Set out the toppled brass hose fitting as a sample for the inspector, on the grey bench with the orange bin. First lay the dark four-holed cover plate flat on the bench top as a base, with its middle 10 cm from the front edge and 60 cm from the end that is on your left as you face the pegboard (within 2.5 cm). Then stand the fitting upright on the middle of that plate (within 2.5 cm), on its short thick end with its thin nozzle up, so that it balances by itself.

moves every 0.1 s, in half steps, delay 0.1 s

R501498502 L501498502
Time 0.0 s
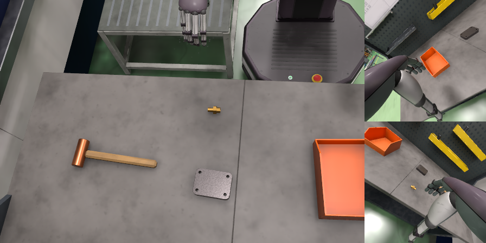C567 R477712410500600500487500401114t515476637i521609641m504609641r487610636l472611618e511596495 L583697369500600500513500599114t515524637i521391641m504391640r487390636l472389618e644598457

R490498488
R472500469
R464502456
R468504455
R478506461
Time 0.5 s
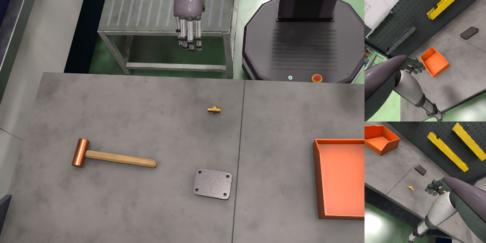C567 R472712405500600501487501401114t515476637i521609641m504609641r487610636l472611618e507597492 L583697369500600500513500599114t515524637i521391641m504391640r487390636l472389618e644598457

R483504463498502501500
R485506463
R487504462
R489504462
R490506459
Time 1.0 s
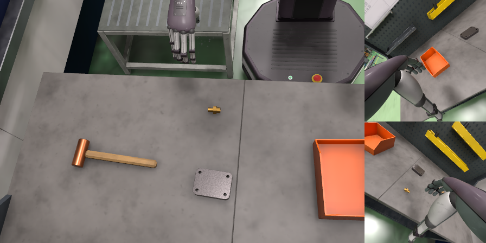C567 R468714396500600501486501401114t515476637i521609641m504609641r487610636l472611618e498600489 L583697369500600500513500599114t515524637i521391641m504391640r487390636l472389618e644598457

R496510457e453524489
R500512456
R500514456498502501500
R500512456
R499514446
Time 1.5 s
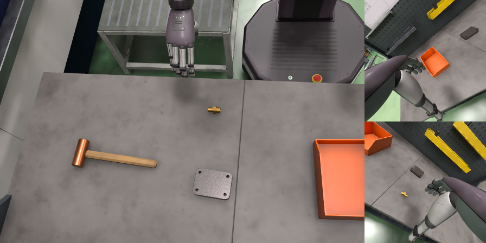C567 R467717387501600501486501401114t515476637i521609641m504609641r487610636l472611618e488605486 L583697369500600500513500599114t515524637i521391641m504391640r487390636l472389618e644598457

R502524422
R507536396
R512546378498502501500
R517548372
R518548372
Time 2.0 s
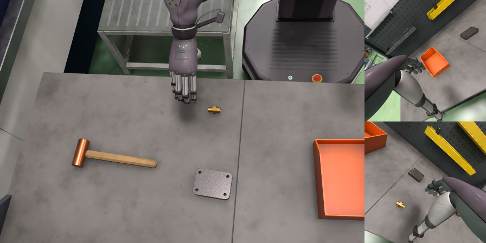C567 R469724368501600500485501401114t515476637i521609641m504609641r487610636l472611618e474617475 L583697369500600500513500599114t515524637i521391641m504391640r487390636l472389618e644598457

R520548371499502502500
R520550371
R518550372498504501500
R517552372
R515552373
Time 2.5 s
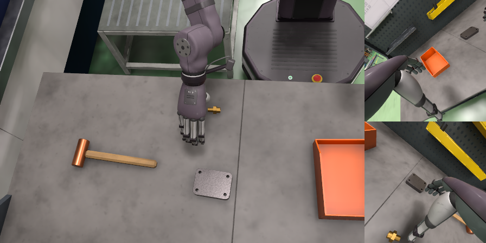C567 R473735341501600500483500401114t515476637i521609641m504609641r487610636l472611618e467637453 L583697369500600500513500599114t515524637i521391641m504391640r487390636l472389618e644598457

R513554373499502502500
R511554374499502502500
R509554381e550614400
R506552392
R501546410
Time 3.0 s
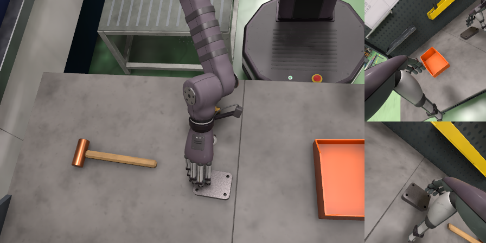C567 R475747314500600501482501402114t515476637i521609641m504609641r487610636l472611618e474658431 L583697369500600500513500599114t515524637i521391641m504391640r487390636l472389618e644598457

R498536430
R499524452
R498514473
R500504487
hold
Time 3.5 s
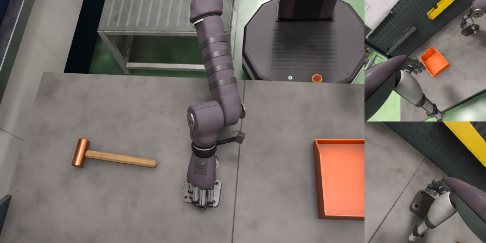C567 R475754302500600500482500402114t515476637i521609641m504609641r487610636l472611618e484675419 L583697369500600500513500599114t515524637i521391641m504391640r487390636l472389618e644598457

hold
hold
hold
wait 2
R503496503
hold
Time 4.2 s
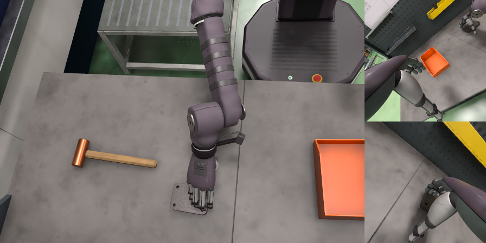C567 R475754302500600500482500402114t515476637i521609641m504609641r487610636l472611618e485675418 L583697369500600500513500599114t515524637i521391641m504391640r487390636l472389618e644598457

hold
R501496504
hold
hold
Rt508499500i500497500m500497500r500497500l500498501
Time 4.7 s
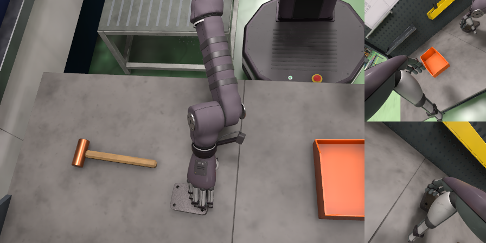C567 R475754302500600500482500402114t515476637i521609641m504609641r487610636l472611618e485675419 L583697369500600500513500599114t515524637i521391641m504391640r487390636l472389618e644598457

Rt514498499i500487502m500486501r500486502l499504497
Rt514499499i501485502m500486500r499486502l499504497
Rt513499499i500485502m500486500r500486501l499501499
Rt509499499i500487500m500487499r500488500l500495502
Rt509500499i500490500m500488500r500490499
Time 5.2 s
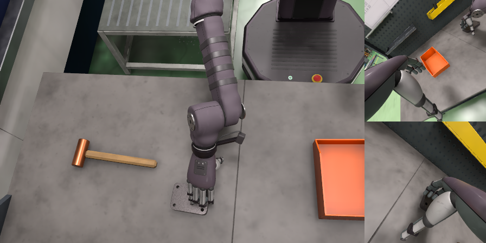C567 R475754302500600500482500402103t534474636i521591643m504592641r487593638l471613617e485675419 L583697369500600500513500599114t515524637i521391641m504391640r487390636l472389618e644598457

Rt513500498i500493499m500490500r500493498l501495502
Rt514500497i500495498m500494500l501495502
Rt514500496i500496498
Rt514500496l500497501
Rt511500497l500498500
